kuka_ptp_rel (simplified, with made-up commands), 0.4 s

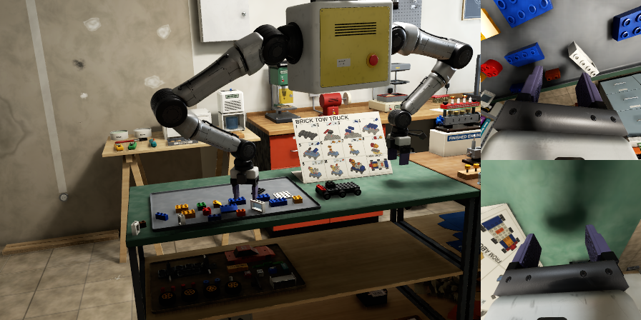R joints 18 82 -91 125 24 -46 -6, 140 -400 922, 0 0 -100, -98 19 0, 77. L joints 23 65 -95 125 21 -61 42, 160 295 892, 0 0 -100, -64 -77 0, 59. Torso joints 564. Camera -1247 892 1436, 89 -37 -26, -40 -92 -6

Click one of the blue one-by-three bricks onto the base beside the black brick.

L: PTP_REL {A1 -2.70, A2 9.17, A3 2.94, A4 -6.61, A5 4.61, A6 14.12, A7 5.02}
